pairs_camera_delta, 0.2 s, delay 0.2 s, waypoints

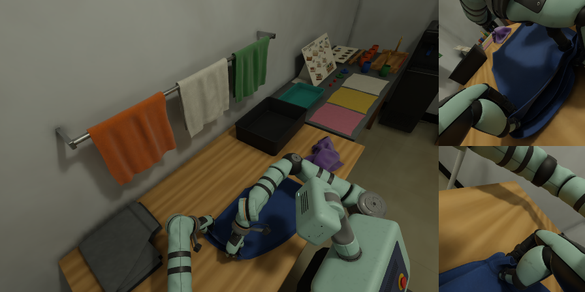R 59 399 802, 10 72 69, -69 55 -47, 3, tips 12 26 104, 18 41 105, 3 42 107. L -42 342 875, 10 72 68, -66 56 -50, 0, tips 10 -36 103, 17 -46 105, 4 -49 104. Base. Camera 1644, -9 -73 -68

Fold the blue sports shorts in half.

R: position x=-10 y=-6 z=-20 rotation rx=+0.4 ry=+0.5 rz=-0.4 grip=-3 thumb thumb_x=+5 thumb_y=+33 thumb_z=-15 index index_x=-4 index_y=-21 index_z=-12 middle middle_x=+1 middle_y=-13 middle_z=-7 | L: position x=-10 y=-7 z=-20 rotation rx=+0.9 ry=+0.4 rz=-0.5 thumb thumb_x=+6 thumb_y=-26 thumb_z=-14 index index_x=-1 index_y=+19 index_z=-9 middle middle_x=+0 middle_y=+8 middle_z=-4 | base forward=+1 left=+0 turn_left=+0.0
